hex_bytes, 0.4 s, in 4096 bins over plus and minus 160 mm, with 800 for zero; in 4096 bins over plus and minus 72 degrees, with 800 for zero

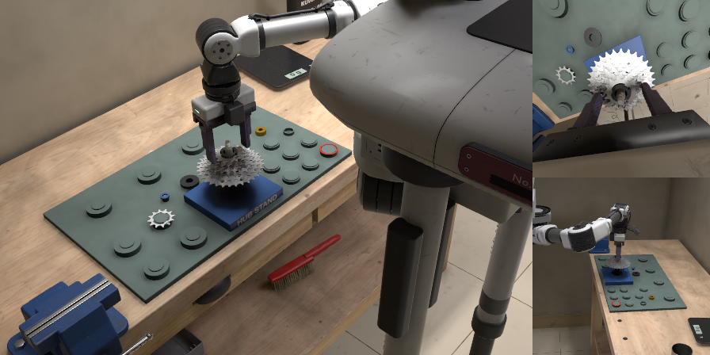R -112 699 989, -1 100 0, 81 1 59, 69. Base. Camera 840, -3 62 79, 100 6 0

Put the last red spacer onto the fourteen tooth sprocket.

7FC965630800800800877800800800
